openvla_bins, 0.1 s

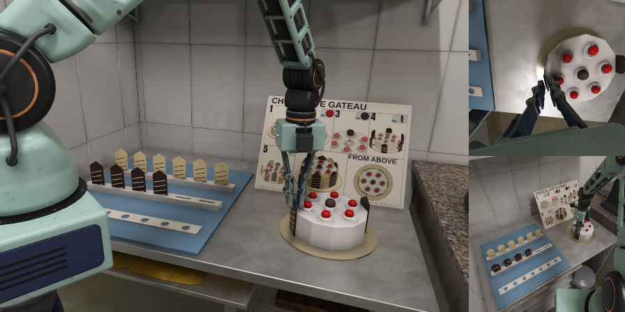R 141 96 809, -1 94 33, 100 -2 9, 12. Base. Camera 1251, 2 -94 -33

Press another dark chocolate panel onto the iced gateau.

126 128 128 128 128 128 22 128 128 128
